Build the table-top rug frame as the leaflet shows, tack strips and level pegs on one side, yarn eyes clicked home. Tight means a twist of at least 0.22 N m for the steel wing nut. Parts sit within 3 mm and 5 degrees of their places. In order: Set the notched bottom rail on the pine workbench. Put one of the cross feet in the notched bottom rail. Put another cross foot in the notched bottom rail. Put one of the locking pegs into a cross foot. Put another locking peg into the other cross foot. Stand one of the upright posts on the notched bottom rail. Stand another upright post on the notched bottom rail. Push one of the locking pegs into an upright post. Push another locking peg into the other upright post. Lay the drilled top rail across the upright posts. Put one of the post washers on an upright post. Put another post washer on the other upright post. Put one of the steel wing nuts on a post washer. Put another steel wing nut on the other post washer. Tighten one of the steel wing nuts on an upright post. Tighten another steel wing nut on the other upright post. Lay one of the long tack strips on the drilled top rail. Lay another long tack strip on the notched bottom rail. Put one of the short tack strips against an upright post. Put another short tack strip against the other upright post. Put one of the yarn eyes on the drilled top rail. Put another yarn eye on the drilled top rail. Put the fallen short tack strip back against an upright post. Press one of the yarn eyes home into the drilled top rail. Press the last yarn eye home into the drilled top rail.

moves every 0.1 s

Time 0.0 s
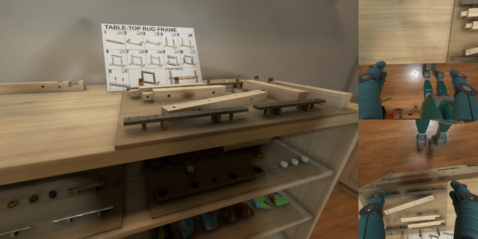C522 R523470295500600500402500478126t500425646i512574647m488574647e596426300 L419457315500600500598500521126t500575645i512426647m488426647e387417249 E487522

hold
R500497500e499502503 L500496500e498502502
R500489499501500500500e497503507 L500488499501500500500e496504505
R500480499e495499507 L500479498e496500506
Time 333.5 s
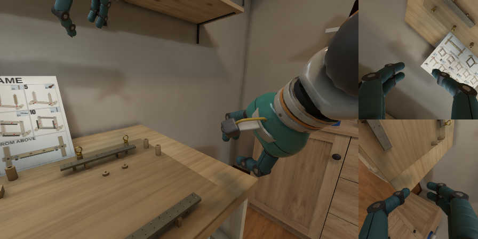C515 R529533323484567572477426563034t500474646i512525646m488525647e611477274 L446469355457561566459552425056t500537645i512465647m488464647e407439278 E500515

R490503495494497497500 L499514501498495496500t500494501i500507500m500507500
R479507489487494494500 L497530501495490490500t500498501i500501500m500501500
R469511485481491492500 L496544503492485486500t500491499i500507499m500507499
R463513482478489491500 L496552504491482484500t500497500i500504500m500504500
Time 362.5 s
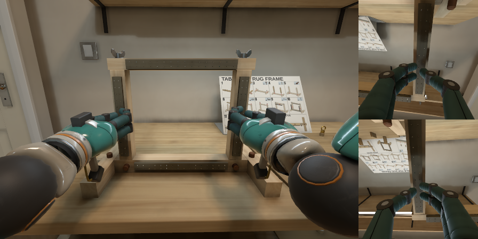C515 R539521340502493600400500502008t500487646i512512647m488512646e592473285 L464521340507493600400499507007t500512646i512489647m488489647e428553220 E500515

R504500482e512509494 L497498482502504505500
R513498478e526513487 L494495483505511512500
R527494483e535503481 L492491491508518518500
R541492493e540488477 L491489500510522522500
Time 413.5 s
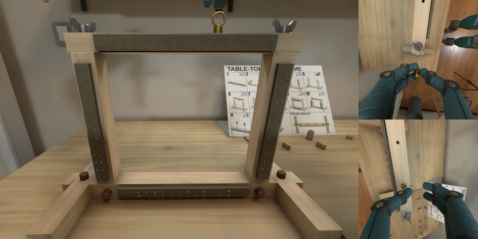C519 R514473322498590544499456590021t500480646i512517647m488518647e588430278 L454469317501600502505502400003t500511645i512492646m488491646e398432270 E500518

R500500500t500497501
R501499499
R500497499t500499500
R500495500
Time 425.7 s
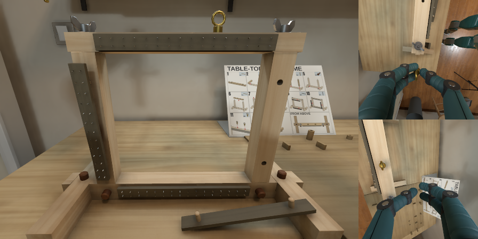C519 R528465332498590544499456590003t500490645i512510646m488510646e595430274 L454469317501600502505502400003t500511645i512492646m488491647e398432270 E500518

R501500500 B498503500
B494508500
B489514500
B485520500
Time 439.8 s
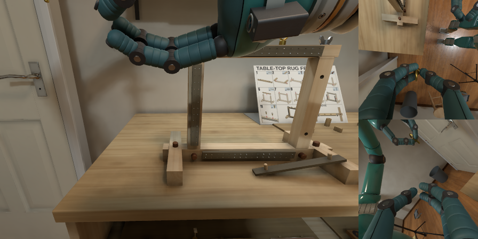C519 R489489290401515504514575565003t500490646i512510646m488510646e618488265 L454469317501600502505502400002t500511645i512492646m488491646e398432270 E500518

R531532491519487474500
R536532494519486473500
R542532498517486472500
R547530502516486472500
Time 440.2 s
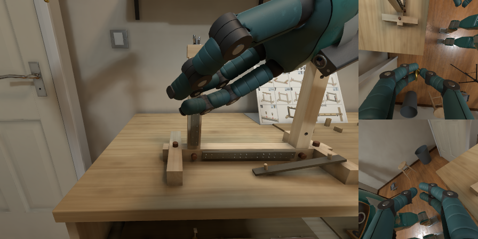C519 R505504287415552495523545586003t500490646i512510646m488510646e624479261 L454469317501600502505502400002t500511645i512492646m488491646e398432270 E500518

R551527504514486473500
R554524506513487473500e508475490
R556520508511489474500e507476490
R556516508509489475500e506480491
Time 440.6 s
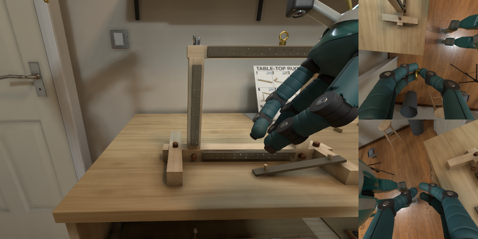C519 R529516290443582495518518597003t500490646i512510646m488510646e628469256 L454469317501600502505502400002t500511645i512492646m488491646e398432270 E500518

R557514508507490475500
R558509509506491475500
R558506508504492476500
R556504508503492477500
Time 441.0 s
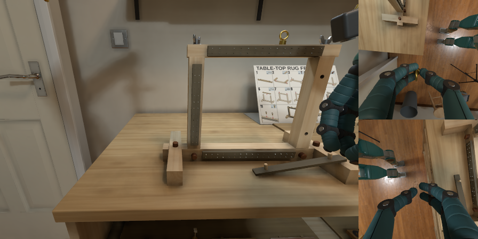C519 R555521293476597498507504600003t500490646i512510646m488510646e630463252 L454469317501600502505502400002t500511645i512492646m488491646e398432270 E500518

R548502507503493480500
R537502505502495485500
R520501502501498491500
R506500501
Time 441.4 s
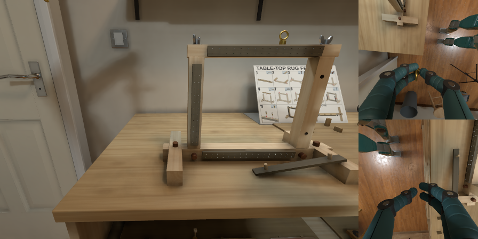C519 R572522295499600500500500600003t500490646i512510646m488510646e631460249 L454469317501600502505502400002t500511645i512492646m488491646e398432270 E500518

hold
hold
hold
hold
B501499500
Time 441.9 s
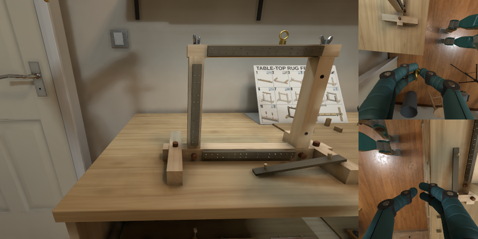C519 R572522296499600500501500600003t500490646i512510646m488510646e631460250 L454469317501600502505502400002t500511645i512492646m488491646e398432270 E500518

B504495500
B508489500
B513483501
B517477501
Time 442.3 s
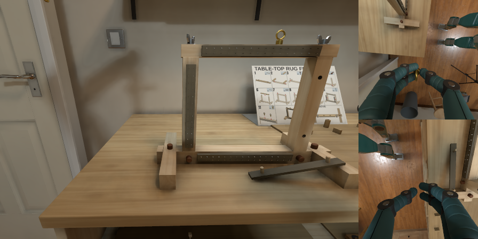C518 R571522296499600500501500600003t500490646i512510646m488510646e630461249 L454469317501600502505502400002t500511645i512492646m488491646e397432270 E500518

B520473501
B523470501
B525467501
B527465501
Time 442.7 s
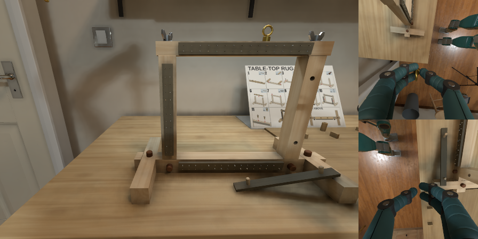C519 R571522296499600500501500600003t500490646i512510646m488510646e629460248 L454469317501600502505502400002t500511645i512492646m488491646e397432269 E500518

R501501500 B527464501
B527465501
B526466501
B524468501
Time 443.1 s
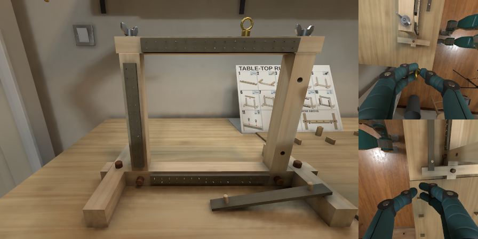C519 R572522296499600500501500600003t500490646i512510646m488510646e631460249 L454469317501600502505502400002t500511645i512492646m488491646e398432270 E500518

B522471501
B519475501
B516480501
B512485501
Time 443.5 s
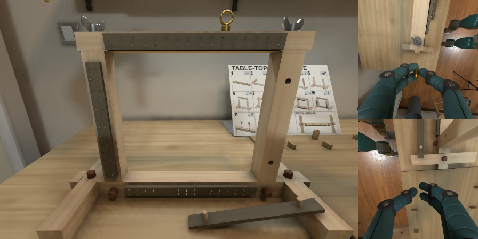C519 R572522296499600500501500600003t500490646i512510646m488510646e631460249 L454469317500600502505502400002t500511645i512492646m488491646e398432270 E500518

B508490500
hold
hold
hold
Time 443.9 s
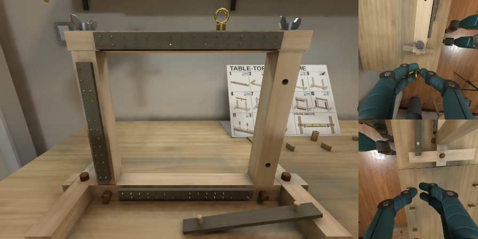C519 R572522296499600500501500600003t500490646i512510646m488510646e631460250 L454469317500600502505502400002t500511645i512492646m488491646e398432271 E500518

hold
hold
hold
hold
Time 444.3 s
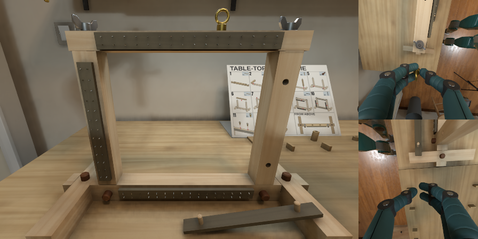C519 R572522296499600500501500600003t500490646i512510646m488510646e631460249 L454469317501600502505502400002t500511645i512492646m488491646e398432270 E500518

hold
hold
E500496
E500490
E500489
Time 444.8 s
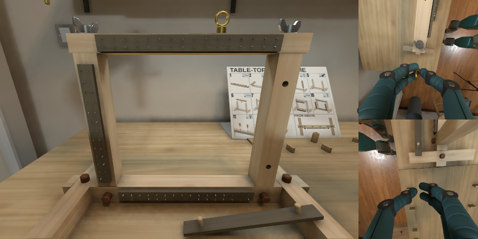C518 R572522296499600500501500600003t500490646i512510646m488510646e631461249 L454469317501600502505502400002t500511645i512492646m488491646e398432270 E500518

hold
hold
hold
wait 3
L503500500
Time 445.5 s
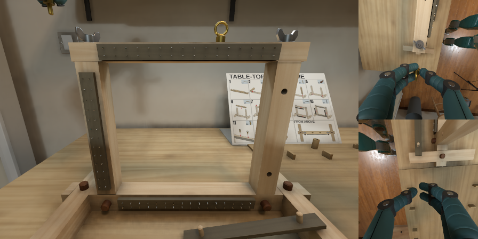C516 R572523295499600500501500600003t500490646i512510646m488510646e631461249 L454470317501600502505502400002t500511645i512492646m488491646e398433270 E500516

L515501500
L531501500
L547502499500501500500
L557502499
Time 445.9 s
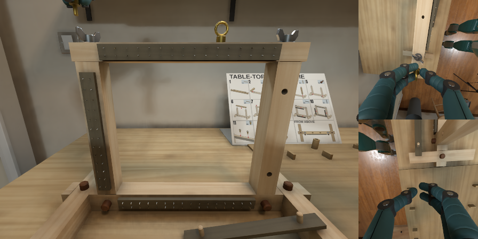C516 R572523295499600500501500600003t500490646i512510646m488510646e631461249 L464470317501600502505502400002t500511645i512492646m488491646e407432275 E500516

L560502499500501500500e546494518
L558503499e547493514
L543509498500501500500
L526514499
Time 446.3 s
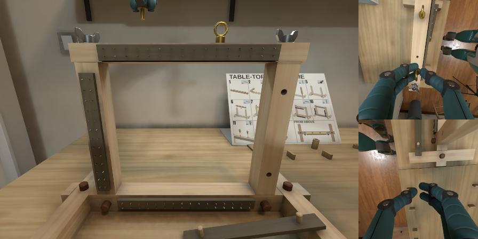C516 R572523295499600500501500600003t500490646i512510646m488510646e631462249 L490473316500600501503501400002t500511645i512492646m488491646e425431281 E500516

L510515500
L502510500
L500505500
L500502500
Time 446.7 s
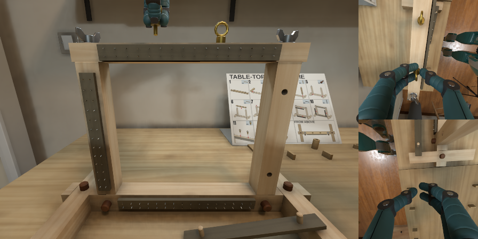C516 R572523295499600500501500600003t500490646i512510646m488510646e631462249 L493477316500600501503501400002t500511645i512492646m488491646e427433283 E500516

hold
hold
hold
hold
L499503501502507500500i500506497m500506498
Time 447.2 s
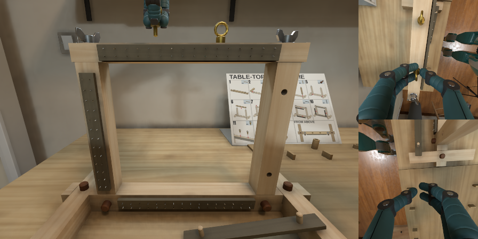C516 R572523295499600500501500600003t500490646i512510646m488510646e631462249 L493478316500600502502502400002t500511645i512492646m488491646e426433283 E500516

L499506502503512500500
L499506501502509500500
L500504500t500495498i500503499m500504499
L501503500
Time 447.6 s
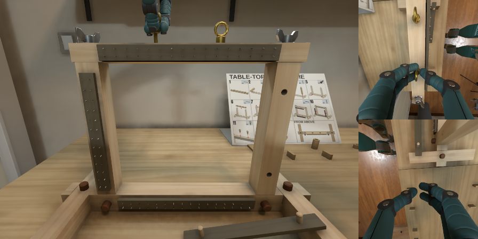C516 R572523295499600500501500600003t500490646i512510646m488510646e631462249 L493480317501600504491504400002t500511645i512493646m488490647e425434283 E500516

L501503500m500505498
hold
hold
L500501501
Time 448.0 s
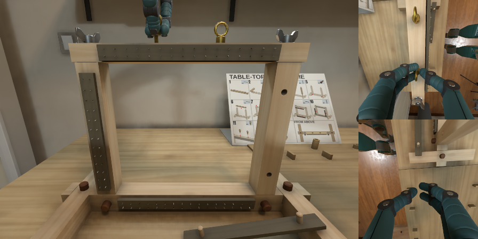C516 R572523295499600500501500600003t500490646i512510646m488510646e631462249 L493480317501600504491504400002t500511645i512493646m488490647e425435283 E500516

hold
L499500500
hold
L499501499
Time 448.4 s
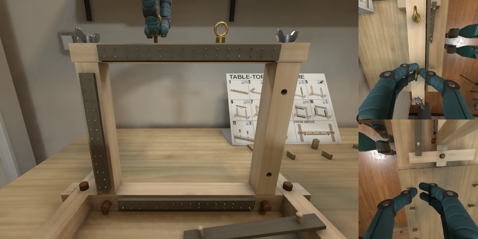C516 R572523295499600500501500600003t500490646i512510646m488510646e631462249 L493481317501600504491504400002t500511645i512493646m488490647e425435283 E500516

L500501499
L501502500
L501502501
L500502501
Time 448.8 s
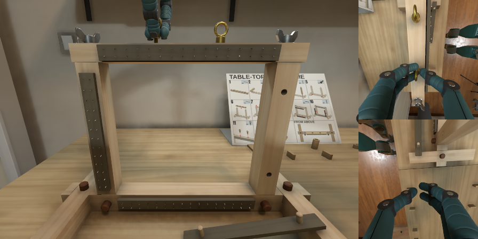C516 R572523295499600500501500600003t500490646i512510646m488510646e631462249 L493481317501600504491504400002t500511645i512493646m488490647e425435284 E500516

hold
hold
hold
L500501500
L500502500
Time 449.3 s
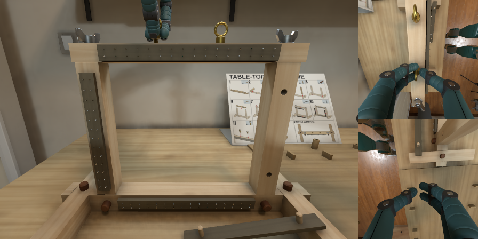C516 R572523295499600500501500600003t500490646i512510646m488510646e631462249 L493482317501600504491504400002t500511645i512493646m488490647e425435284 E500516

L500502500
L500502500
L500502500
L500502500
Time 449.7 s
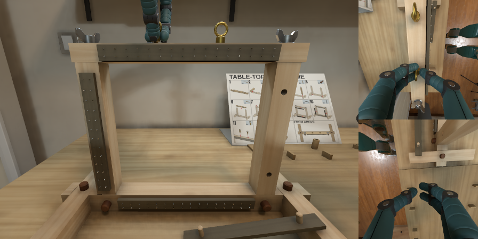C516 R572523295499600500501500600003t500490646i512510646m488510646e631462249 L493483317501600504491504400002t500511645i512493646m488490647e424436284 E500516

hold
hold
hold
Lt500498499i500502499m500503499
Lt500499500i500501500m500501500
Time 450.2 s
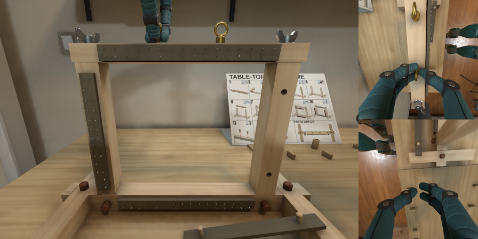C516 R572523295499600500501500600003t500490646i512510646m488510646e631462249 L493483317501600504491504400003t500511645i512493646m488490647e424436284 E500516

Lt500501500i500498500m500498500
Lt500503500i500497500m500497500
Lt500504500i500496500m500496500
Lt500506500i500492500m500494500
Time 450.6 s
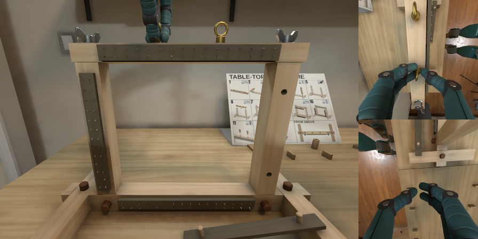C516 R572523295499600500501500600003t500490646i512510646m488510646e631462249 L493483317501600504491504400009t500514645i512490646m488487647e424436284 E500516

Lt500504500
hold
Li500498501m500499500
hold
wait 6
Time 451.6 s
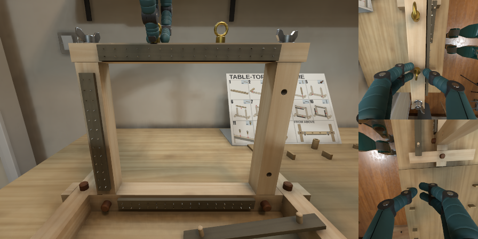C516 R572523295499600500501500600003t500490646i512510646m488510646e631462249 L493483317501600504491504400018t500518645i512483647m488483647e424436284 E500516

L500500500497505500500t500495500i500506500m500506500
L500499501495510500500
L500500501497508500500t500495500i500506499m500506499
L500500500499503500500t500495500i500506499m500507499
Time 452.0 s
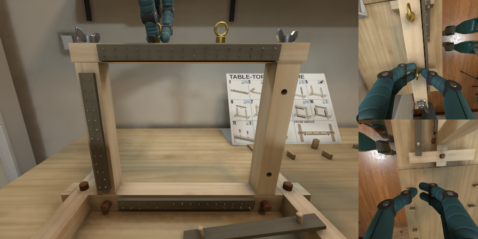C516 R572523295499600500501500600003t500490646i512510646m488510646e631462249 L493483317501600500482500402008t500513645i512488647m488488647e425437285 E500516

Lt500495500i500505500
Lt500501500i500505500m500501500
Lt500497498i500501499m500502499
Lt500494497i500503498m500505498
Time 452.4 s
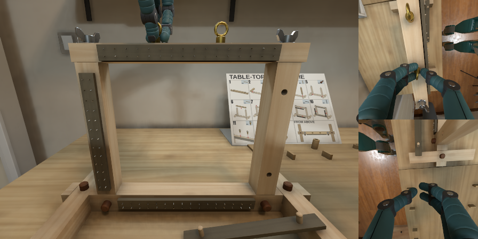C516 R572523295499600500501500600003t500490646i512510646m488510646e631462249 L493483317501600499481500402005t500513646i512492647m488490647e426437285 E500516

Li500501498m500504498
Li500502499
hold
Li500503499
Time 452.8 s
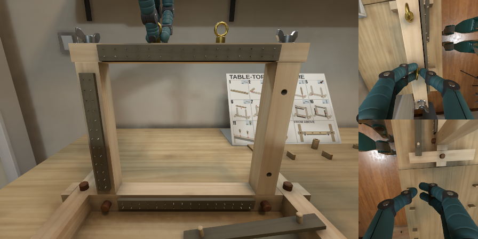C516 R572523295499600500501500600003t500490646i512510646m488510646e631462249 L493483317501600499481500402003t500511645i512491646m488490647e426437285 E500516

L500500500500499500500
L500500500500494500500
L500500500500488500500
L500500500500486500500
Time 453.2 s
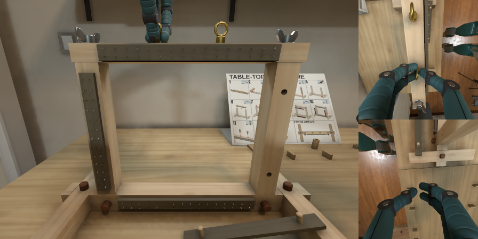C516 R572523295499600500501500600003t500490646i512510646m488510646e631462249 L493483317501600499491500400003t500511645i512491646m488490647e426437285 E500516

L500500500500487500500e501494498
L501500500500491500500
hold
hold
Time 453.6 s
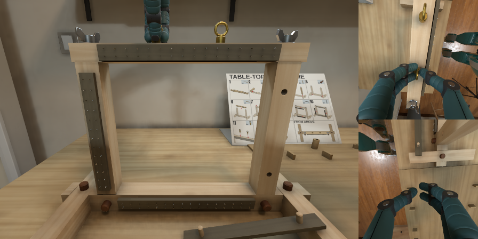C516 R572523295499600500501500600003t500490646i512510646m488510646e631462249 L493483317501600499504499400003t500511645i512491646m488490647e426435284 E500516

hold
Lt500498499i500502499m500502499
Lt500499500i500501500m500501500
Lt500502500i500498500m500499500
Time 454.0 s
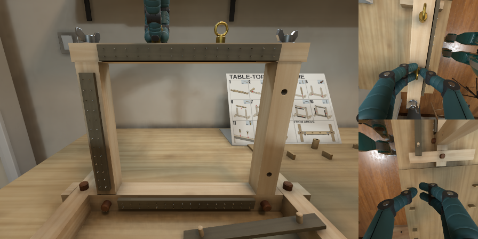C516 R572523295499600500501500600003t500490646i512510646m488510646e631461249 L493483317501600500504499400004t500511645i512491646m488489647e426435284 E500516

Lt500503500i500497500m500497500
Lt500504500i500496500m500496500
Lt500505500i500493500m500494500
hold
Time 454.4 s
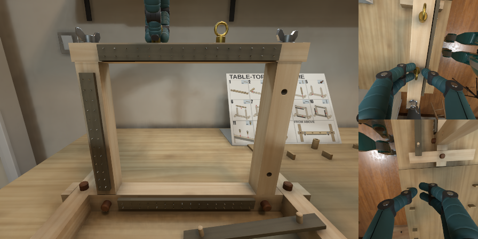C516 R572523295499600500501500600003t500490646i512510646m488510646e631461249 L493483317501600500504499400014t500516645i512486646m488485647e426435284 E500516

hold
Lm500499500
Lt500501500
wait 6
L499496500
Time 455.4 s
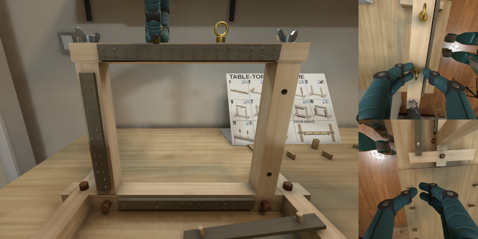C516 R572523295499600500501500600003t500490646i512510646m488510646e631461249 L493483317501600499504499400018t500518645i512483646m488483647e426435284 E500516

L499491500
L500488500
L501486500
L501484500
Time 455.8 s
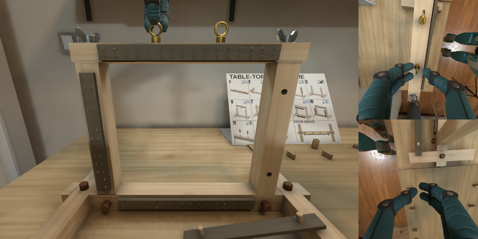C516 R572523295499600500501500600003t500490646i512510646m488510646e631461249 L493478317501600499504499400018t500518645i512483646m488483647e427433283 E500516

L500483500
L500483500
L500484500
L500490500
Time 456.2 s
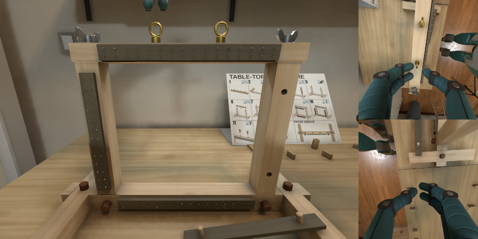C516 R572523295499600500501500600003t500490646i512510646m488510646e631462249 L493470317501600500504500400018t500518645i512483646m488483647e428430282 E500516

hold
hold
B499500500
B491500500
L500499500 B477499500
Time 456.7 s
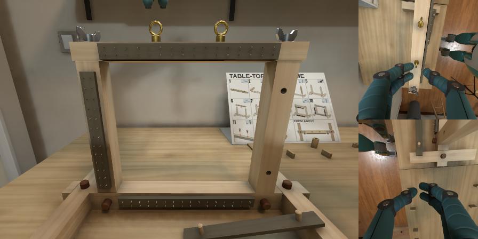C516 R572523295499600499501501600003t500490646i512510646m488510646e631461249 L493470317501600499504499400018t500518645i512483646m488483647e428430282 E500516

B462497499
B450496499
B445496499
B448497499
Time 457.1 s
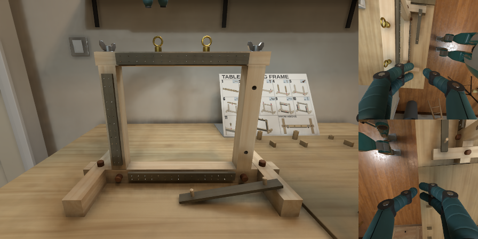C516 R572523296499600500501500600003t500490646i512510646m488510646e631462250 L493469317501600500504500400018t500518645i512483646m488483647e428430282 E500516

B456497499
B469498500
B485499500
hold
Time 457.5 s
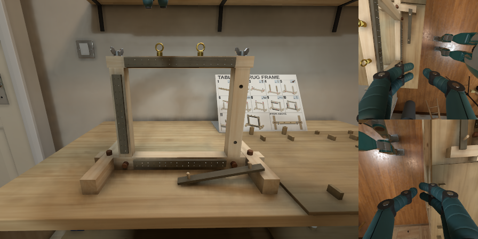C516 R572523296499600501501499600003t500490646i512510646m488510646e631462250 L493469317501600500504500400018t500518645i512483646m488483647e428430283 E500516

hold
hold
hold
hold
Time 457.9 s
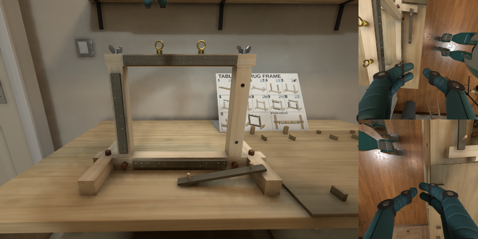C516 R572523295499600500501500600003t500490646i512510646m488510646e631461249 L493470317501600499504499400018t500518645i512483646m488483647e428430282 E500516

hold
hold
hold
hold
